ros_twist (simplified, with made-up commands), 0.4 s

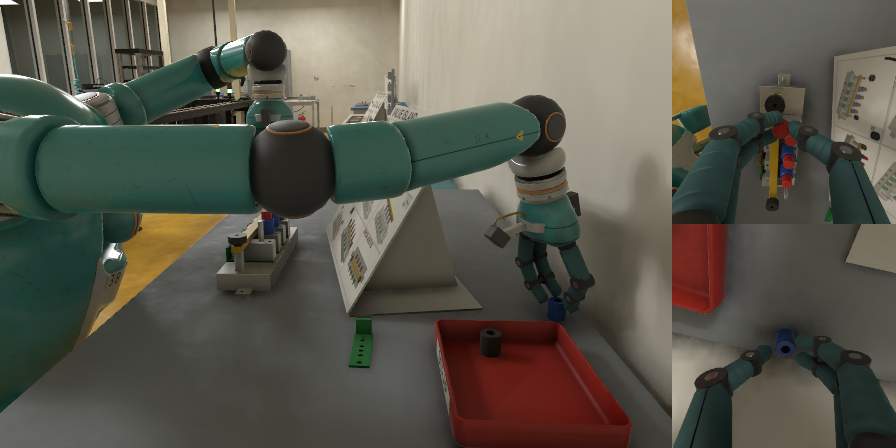R 747 -290 35, 28 4 -96, -9 100 1, 25, tips 0 -22 145, 12 21 147, -12 21 147. L 417 147 135, 1 0 -100, 95 -30 1, 6, tips 0 12 145, 12 -10 146, -12 -13 147. Base. Camera 321 -855 317, 21 94 -27, 98 -22 -2

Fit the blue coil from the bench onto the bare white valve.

right_twist: {linear: {x: 0.000, y: 0.000, z: -0.018}, angular: {x: 0.00, y: 0.00, z: 0.00}}
right_gripper: {position: 0.025}
right_thumb: {thumb_x: 0.000, thumb_y: 0.000, thumb_z: 0.000}
right_index: {index_x: 0.000, index_y: 0.000, index_z: 0.000}
right_middle: {middle_x: 0.000, middle_y: 0.000, middle_z: 0.000}
left_twist: {linear: {x: 0.000, y: 0.000, z: 0.000}, angular: {x: 0.00, y: 0.00, z: 0.00}}
left_gripper: {position: 0.000}
left_thumb: {thumb_x: 0.000, thumb_y: 0.000, thumb_z: 0.000}
left_index: {index_x: 0.000, index_y: 0.000, index_z: 0.000}
left_middle: {middle_x: 0.000, middle_y: 0.000, middle_z: 0.000}
cmd_vel: {linear: {x: 0.000, y: 0.000}, angular: {z: 0.000}}
